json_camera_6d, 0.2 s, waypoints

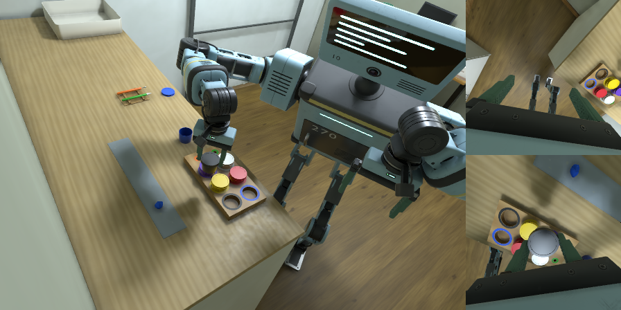R -67 11 912, -16 70 69, -96 -27 5, 56. L 310 102 700, -16 70 70, -86 -44 24, 110. Base. Camera 791, 16 -70 -70
{"right": {"position": [-0.067, 0.011, 0.912], "rotation": [-0.219, 0.659, -0.719, -0.962, -0.270, 0.045], "gripper": 0.056}, "left": {"position": [0.310, 0.102, 0.700], "rotation": [-0.479, 0.563, -0.674, -0.863, -0.443, 0.243], "gripper": 0.110}, "base": [0.000, 0.000, 0.000]}

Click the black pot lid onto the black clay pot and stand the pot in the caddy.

{"right": {"position": [-0.067, 0.012, 0.912], "rotation": [-0.219, 0.659, -0.719, -0.962, -0.270, 0.045], "gripper": 0.044}, "left": {"position": [0.310, 0.102, 0.699], "rotation": [-0.479, 0.563, -0.673, -0.863, -0.443, 0.243], "gripper": 0.110}, "base": [0.001, 0.008, 0.007]}
